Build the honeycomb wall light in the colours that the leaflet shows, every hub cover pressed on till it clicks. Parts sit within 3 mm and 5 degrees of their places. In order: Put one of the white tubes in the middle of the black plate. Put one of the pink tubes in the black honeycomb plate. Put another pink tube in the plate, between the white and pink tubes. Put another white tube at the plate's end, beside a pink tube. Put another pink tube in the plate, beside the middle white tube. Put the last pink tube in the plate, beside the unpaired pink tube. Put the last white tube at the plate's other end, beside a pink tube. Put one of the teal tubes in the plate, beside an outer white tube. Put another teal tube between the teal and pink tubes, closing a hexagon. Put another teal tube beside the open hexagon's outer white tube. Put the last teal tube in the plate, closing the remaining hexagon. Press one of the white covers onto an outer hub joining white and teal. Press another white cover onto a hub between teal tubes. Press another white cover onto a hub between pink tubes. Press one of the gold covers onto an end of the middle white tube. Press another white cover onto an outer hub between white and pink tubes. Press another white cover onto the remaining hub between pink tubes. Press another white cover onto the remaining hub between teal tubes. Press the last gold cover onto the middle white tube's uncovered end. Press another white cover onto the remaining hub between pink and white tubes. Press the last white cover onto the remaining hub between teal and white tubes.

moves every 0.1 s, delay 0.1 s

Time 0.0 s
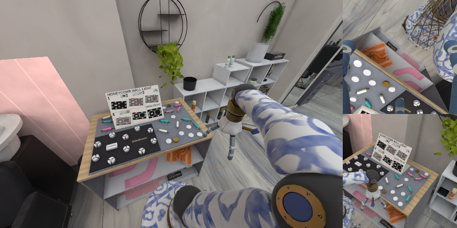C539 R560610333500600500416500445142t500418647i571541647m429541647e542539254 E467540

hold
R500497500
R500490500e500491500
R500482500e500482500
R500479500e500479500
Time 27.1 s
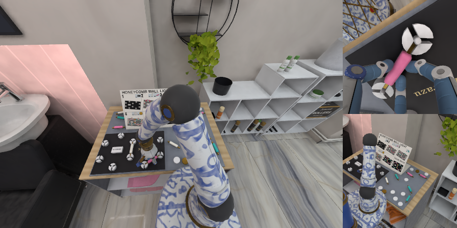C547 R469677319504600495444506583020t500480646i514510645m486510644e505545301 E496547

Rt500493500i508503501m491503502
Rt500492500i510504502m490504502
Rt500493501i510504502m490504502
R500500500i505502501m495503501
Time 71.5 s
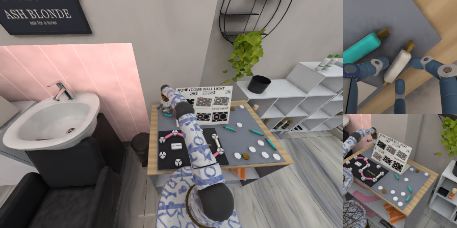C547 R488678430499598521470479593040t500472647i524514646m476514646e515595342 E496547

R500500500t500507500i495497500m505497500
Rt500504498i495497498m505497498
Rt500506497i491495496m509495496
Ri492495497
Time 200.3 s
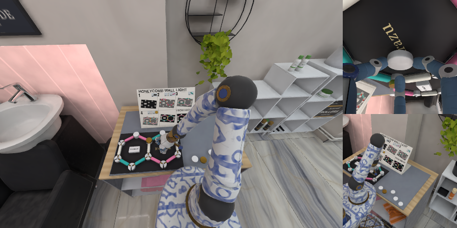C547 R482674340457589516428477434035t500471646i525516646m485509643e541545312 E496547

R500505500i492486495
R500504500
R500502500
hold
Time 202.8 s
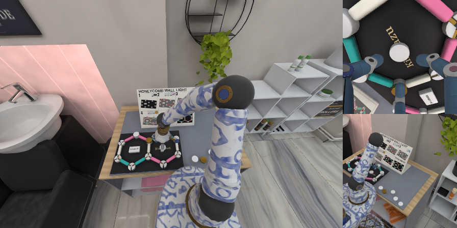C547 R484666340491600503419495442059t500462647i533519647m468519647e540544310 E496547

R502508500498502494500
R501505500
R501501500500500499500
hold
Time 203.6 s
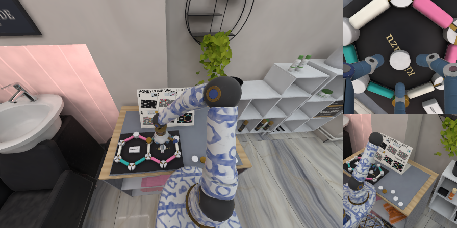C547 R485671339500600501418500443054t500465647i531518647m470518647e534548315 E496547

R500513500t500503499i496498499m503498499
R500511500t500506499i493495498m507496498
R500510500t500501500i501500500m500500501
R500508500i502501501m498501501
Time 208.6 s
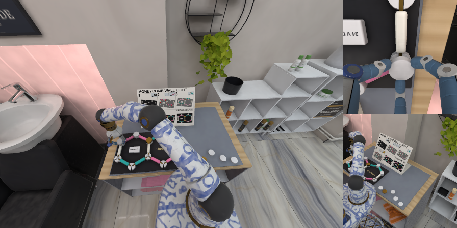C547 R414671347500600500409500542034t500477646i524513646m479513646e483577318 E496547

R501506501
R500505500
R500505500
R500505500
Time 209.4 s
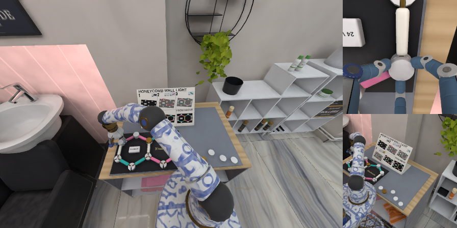C547 R413674347500600501409499542034t500477646i524513646m480513645e482579318 E496547

R500512500
Rt500534478m540476466
Rm540476467
hold
hold
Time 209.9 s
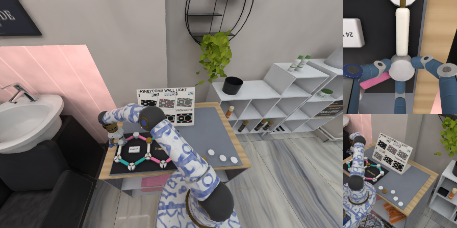C547 R413675348499600501409499542034t500477645i525513646m480512645e482579319 E496547

R500506500t500519491i475486487m523486487
R500501500t500500501i499500500m501500500
R500501500t500499500i501500500m499500500
Rt500499500i501501500m499500500
Rt500499499i501501500m499500500
Rt500498499i501501500m499501500
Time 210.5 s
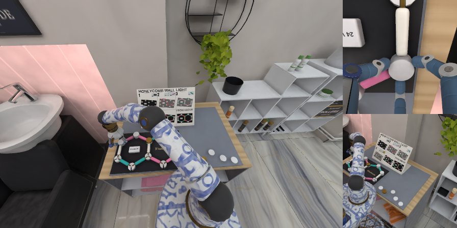C547 R414674347500600500409500542039t500474646i527514646m478514645e483578318 E496547

Rt500493500i504503500m494503500
R501500500t500492501i504503500m493504501
R501493500t500495501i502502500m494503501e504498503
R502484500t500498501m497501501
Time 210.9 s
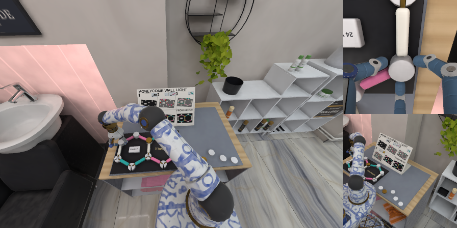C547 R414675347500600500409500542048t500468646i530517646m473516646e483579318 E496547

R513480500500501500500i499500500
R527480501500502500500
R542485501499503500500
R553493501499504500500
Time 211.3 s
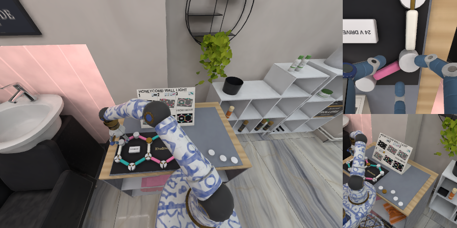C547 R420667348500600501410499544052t500466647i530517646m470517647e489571319 E496547

R560497501500505500500
R562499501500506499500
R562500501499506499500
R562500501499506499500
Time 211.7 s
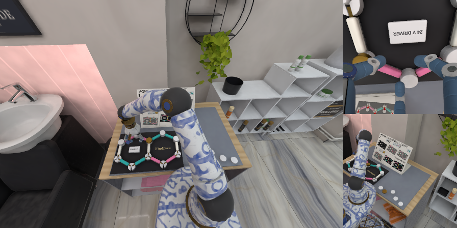C547 R445665348499600501414499550052t500466647i530517646m470517647e506556317 E496547

R562499501499507499500
R562499501499507499500
R561499502499507499500
R562499502500507499500
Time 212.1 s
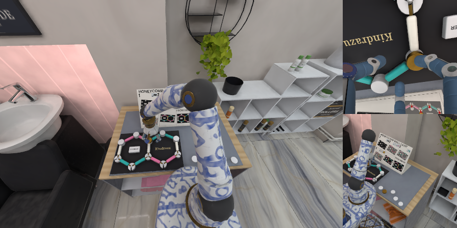C547 R472665349500600500419499559052t500466647i530517646m470517647e521547312 E496547

R562499501500507499500
R560499501499508499500
R560500502499508499500
R561500501500507500500e527494489
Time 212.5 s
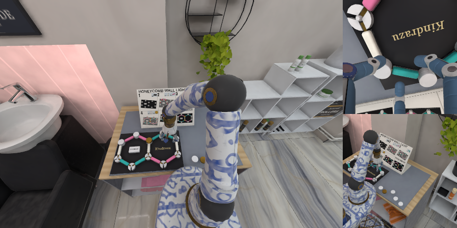C547 R500664349500600500426500568052t500466647i530517646m470517647e533541306 E496547

R561499501500507500500e526496489
R562499501500507499500e523497489
R560499501500506499500
R560499501500506499500
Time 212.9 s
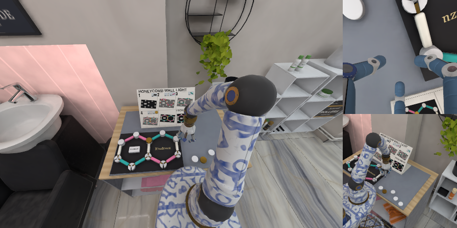C547 R527664350499600500434499575052t500466647i530517646m470517647e545539300 E496547

R560499501500505499500
R558499501500505499500
R551499501500504499500
R543500501499503499500
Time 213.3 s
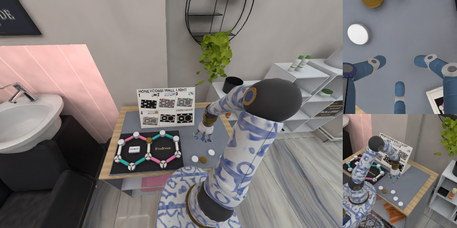C547 R556664351499600500442499581052t500466647i530517646m470517647e556540297 E496547

R534500501
R526499500500501499500
R515499500
R505500501
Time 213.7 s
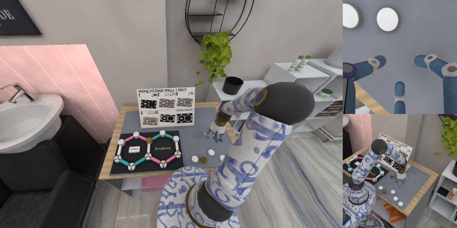C547 R570664351500600499443500582052t500466647i530517646m470517647e561541296 E496547

hold
hold
hold
B494498500
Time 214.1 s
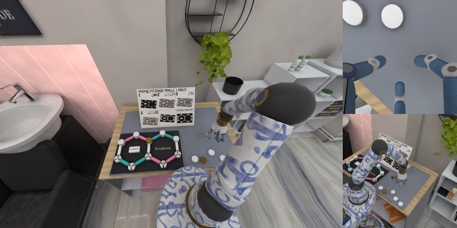C547 R571664351500600500443501583052t500466647i530517646m470517647e561541297 E496547

B482495500
B468491500
B457488501
B452486501
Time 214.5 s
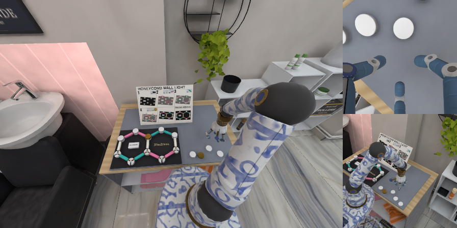C547 R571664351500600499443501583052t500466647i530517646m470517647e561541297 E496547

B453486500
B461489500
B473493500
B488497500
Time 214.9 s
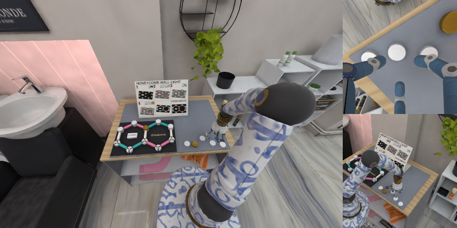C547 R571664351500600500444500583052t500466647i530517646m470517647e560541299 E496547

hold
hold
hold
hold
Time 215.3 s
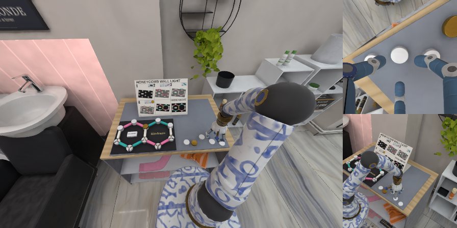C547 R571664351500600500443500583052t500466647i530517646m470517647e561541297 E496547

hold
hold
R500510500
R500521500
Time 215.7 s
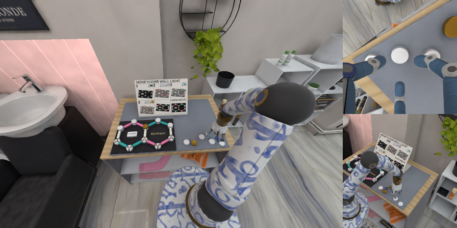C547 R571664351500600500444500583052t500466647i530517646m470517647e561541297 E496547

R500525500
R501523499501500500500
R500514499
hold
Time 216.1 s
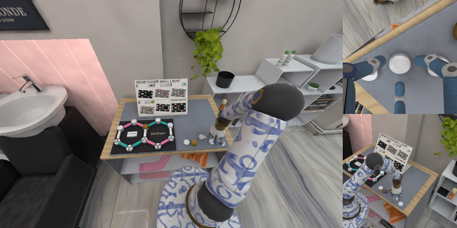C547 R571675351500600500444500583052t500466647i530517646m470517647e564545303 E496547

hold
hold
R501504503
R502508504
R501509503
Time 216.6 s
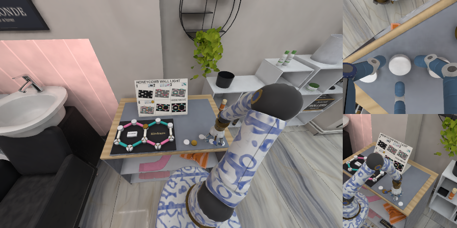C547 R571676351500600500443500582052t500466647i530517646m470517647e565546304 E496547

R500508501
R500506500
R501504500
R500502500
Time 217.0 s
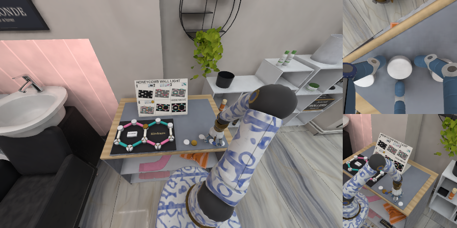C547 R571679352500600500443500583052t500466647i530517646m470517647e566549307 E496547

hold
R500500500
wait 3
R500501499
hold
hold
R500501500t500503500i498499500m503499500
Rt500505500i496497500m504497500
R500500500
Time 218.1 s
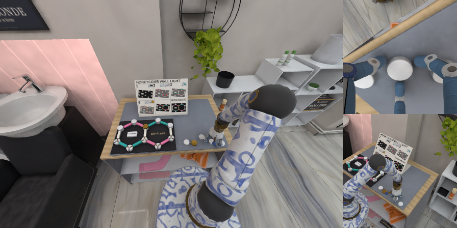C547 R571680352500600500443500582052t500467647i529517646m470517647e566549307 E496547

Rt500506500i496497500m505497500
Rt500505500i496498500m505498500
Rt500505500i496498500m505498500
Rt500506500i496498500m505497500
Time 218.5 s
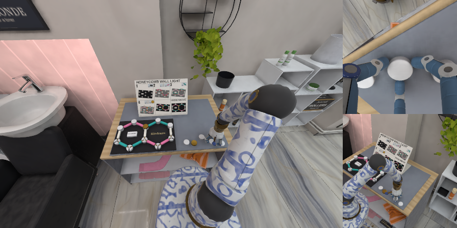C547 R571680352500600500443500583041t500472647i525514646m475514647e566549307 E496547

Rt500504499i497498499m503498499
Rt500508496i491495496m509494495
Rt500513494i485491493m515491492
Rt500514494i484490492m517490492
hold
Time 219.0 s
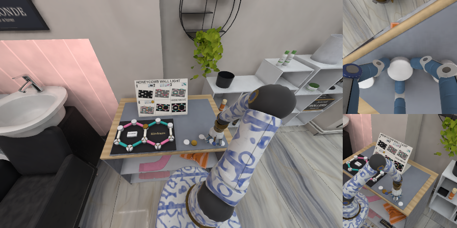C547 R571680352500600500443500582037t500474646i523514646m477513646e566549307 E496547

Ri484491493m516491493
hold
hold
R500491500t500522489i474485485m527484484
R498481500t500533480i462478471m539478470
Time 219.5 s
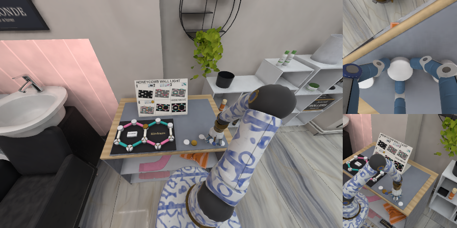C547 R571679352500600500443500582036t500475646i523513646m478513646e565548306 E496547

R491473498499499500500t500535478i459477467m541476466
R482469498499497500500
R468476497500495500500t500533480m541475466
R455488495500493500500
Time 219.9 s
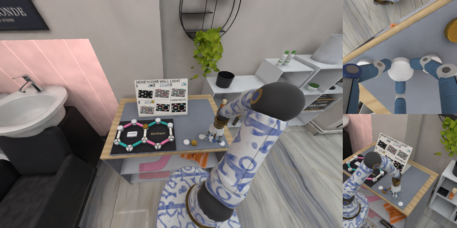C547 R565667351501600500441500581034t500477645i522513645m478514646e558541299 E496547

R450496495500492500500
R448499495500492501500
R448500495499492501500
R449500495499491501500
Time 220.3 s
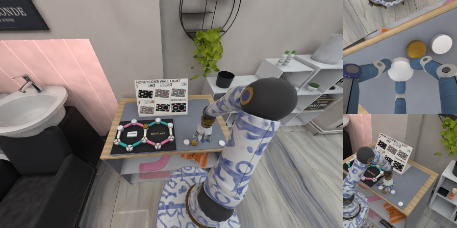C547 R543666349501600500432500573034t500477645i522513645m478514646e549539299 E496547

R448500495500491501500
R449500494500491501500
R449500494500490500500
R449500495500490500500
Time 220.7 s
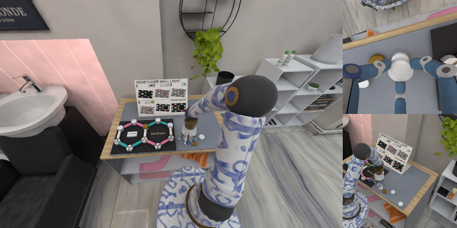C547 R520666346501600500422501563034t500477645i522513645m478514646e540539301 E496547

R448500495500491501500
R448500495500492501500
R450500495500492501500i459477467
R451500495500493501500
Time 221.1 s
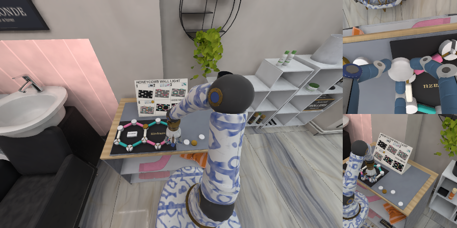C547 R500666344501600500415501553034t500477645i522513645m478514646e533540304 E496547

R455502495500494501500e483509513
R463505496500496501500e485510513
R475510497500497501500
R486513498
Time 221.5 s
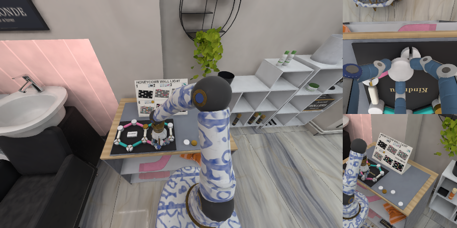C547 R480667342501600500411501545034t500477645i522513645m478514646e524544309 E496547

R494508500
R499503500
hold
Rt500532481i458478466m541474465
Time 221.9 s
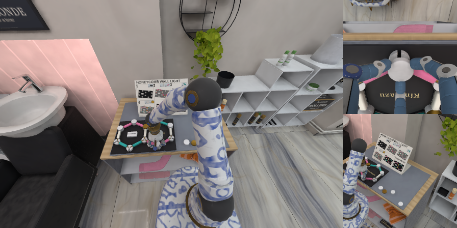C547 R476671341500600500410500543034t500477645i522513645m478514646e521547312 E496547

hold
R502501499
R503502499
R502504500i460477467m542477465
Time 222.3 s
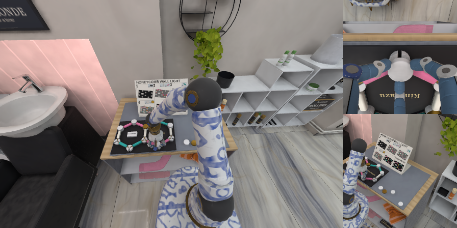C547 R477671341500600500410500543034t500476645i521514645m477513646e521547312 E496547

R500505500
R500505500
R500505500
R500506500
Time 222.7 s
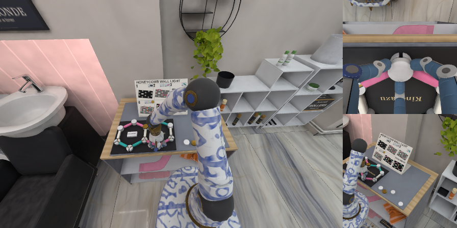C547 R477673341500600500410500544034t500477645i521514645m477513646e521547313 E496547

R501507500
R501508500
R501510500
Rt500534480i461476469m542476467
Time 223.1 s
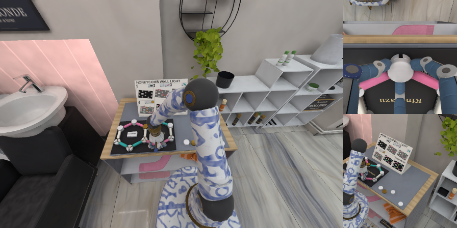C547 R477675341500600500410500543034t500477645i521514645m477513645e520548314 E496547

hold
hold
R501504500t500518492i477486488m524486488
R501501500t500499500i499500500m501500500
R501501500i500501500m499500500
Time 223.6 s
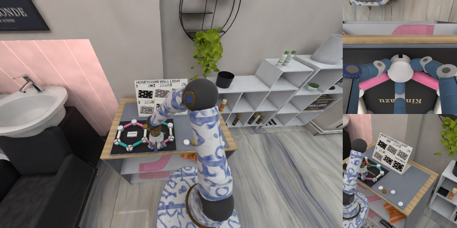C547 R477674341500600501410500543034t500476645i522514645m477513645e520548313 E496547

Rt500499500i501500500m499500500
Rt500499500i501500500m499500500
Rt500498500i501500500m499501500
Rt500494500i504501500m496502500
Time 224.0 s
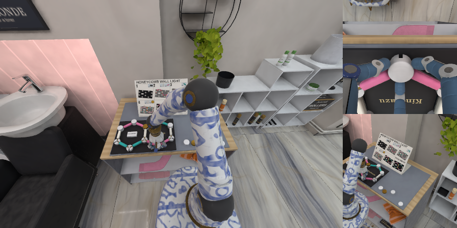C547 R477675341500600500410500543041t500474645i524516646m475515646e520548313 E496547

Rt500493501i505502501m496502501
R501493500i505501501
R502484500i502501501
R513480501i501500500
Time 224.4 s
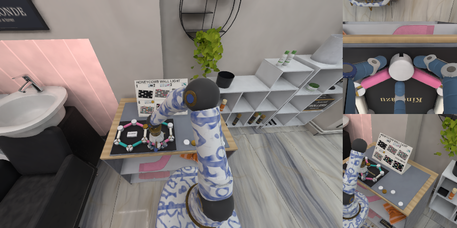C547 R477673341500600500410500544050t500467646i529517646m471517647e521548312 E496547

R528480502
R541486502
R549494503
R552499504
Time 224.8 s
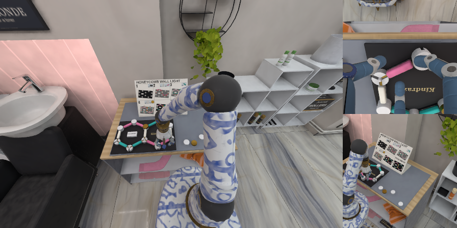C547 R494665342500600500410500543051t500467646i529517646m471517647e532541304 E496547

R553500503
R554500502
R553499503
R553499504
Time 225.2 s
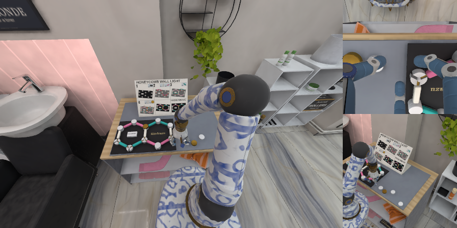C547 R515665343499600500410499543051t500467646i529517646m471517647e540539301 E496547

R553500503
R554500503
R553500503
R553500503
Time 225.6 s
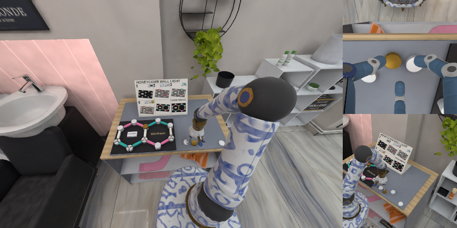C547 R542665345499600500410499543051t500467646i529517646m471517647e552538296 E496547

R553499503
R553499503
R552500503e523506496
R553500503e524508497
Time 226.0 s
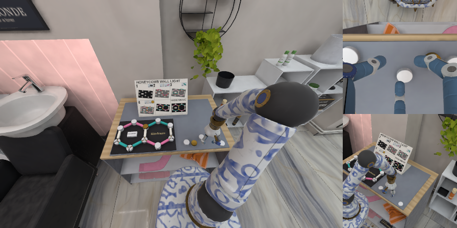C547 R562665347499600500410499543051t500467646i529517646m471517647e559539294 E496547

R552500503e523509497
R545506503500500498500e522511501
R537514502e521513506
R524519501e517513509
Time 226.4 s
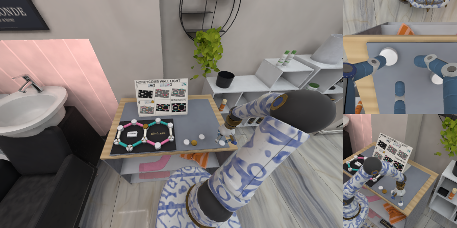C547 R586668348500600500410500543051t500467646i529517646m471517647e573545294 E496547

R510520501e511511511
R502514501e505507508
R500506500e500502503
Re499500501
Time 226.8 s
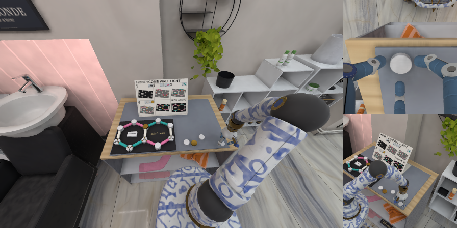C547 R589674348500600500410500543051t500467646i529517646m471517647e576549297 E496547

hold
hold
R499503501
R498507503
R498510503500500501500
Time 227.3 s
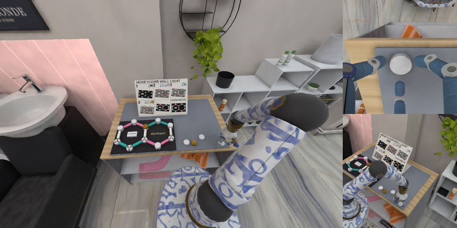C547 R588675349501600500410501543051t500467646i529517646m471517647e576550299 E496547

R499510501
R500508500
R500505500
R500503500
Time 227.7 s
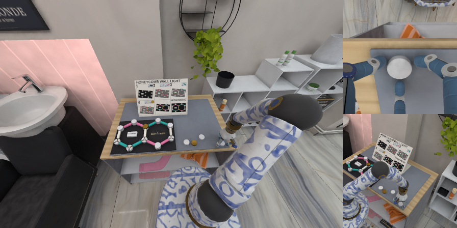C547 R588679349500600500410500543051t500467646i529517646m471517647e578552301 E496547

hold
hold
Rt500503500i497498500m504498500
Rt500504500i496498500m505497500
Rt500504500i496498500
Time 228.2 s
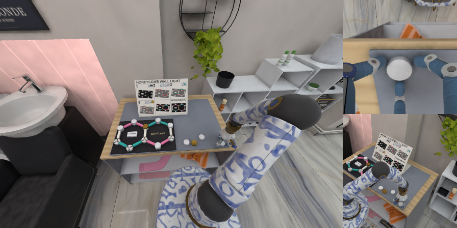C547 R588680349500600500410500543049t500468646i528516646m472516647e578552301 E496547

Rt500504500i496498500m505497499
Rt500504500i496498500m505497499
Rt500504500i496498500m505497499
Rt500501500i500499500m501499500
